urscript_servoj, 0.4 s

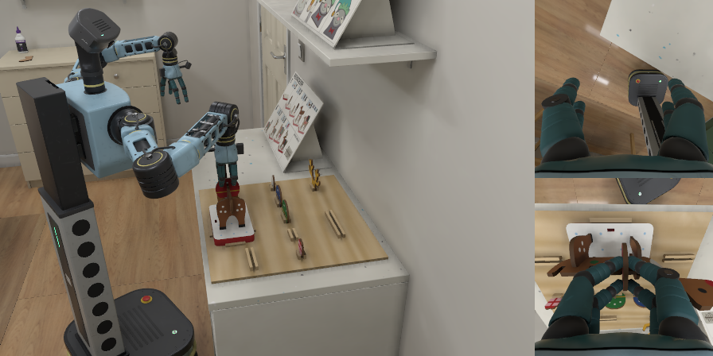R joints 93 113 -81 141 101 -96 -34, 272 -371 156, 2 5 -100, 45 89 5, 0, tips 19 -6 130, 19 10 131, -19 9 130, -19 -6 130. L joints 114 60 -100 103 -76 98 -48, 459 278 218, 0 0 -100, 0 -100 0, 112, tips 19 66 131, 19 -66 131, -19 -66 131, -19 66 131. Torso joints 659. Base. Camera -449 -1502 878, 54 70 -47, 78 -62 -2
servoj([1.6203, 1.9720, -1.4085, 2.4557, 1.7586, -1.6775, -0.6007]) # right
rq_move(255) # right
set_thumb([0.019, -0.006, 0.130]) # right
set_index([0.019, 0.010, 0.131]) # right
set_middle([-0.019, 0.009, 0.130]) # right
set_ring([-0.019, -0.006, 0.130]) # right
servoj([1.9967, 1.0531, -1.7476, 1.7935, -1.3229, 1.7149, -0.8297]) # left
rq_move(0) # left
set_thumb([0.019, 0.066, 0.131]) # left
set_index([0.019, -0.066, 0.131]) # left
set_middle([-0.019, -0.066, 0.131]) # left
set_ring([-0.019, 0.066, 0.131]) # left
set_torso([0.659])
set_base([0.000, 0.000, 0.0000])

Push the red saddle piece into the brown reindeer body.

servoj([1.6191, 1.9739, -1.4106, 2.4575, 1.7565, -1.6739, -0.6013]) # right
rq_move(228) # right
set_thumb([0.019, -0.015, 0.131]) # right
set_index([0.019, 0.018, 0.131]) # right
set_middle([-0.019, 0.018, 0.130]) # right
set_ring([-0.019, -0.015, 0.130]) # right
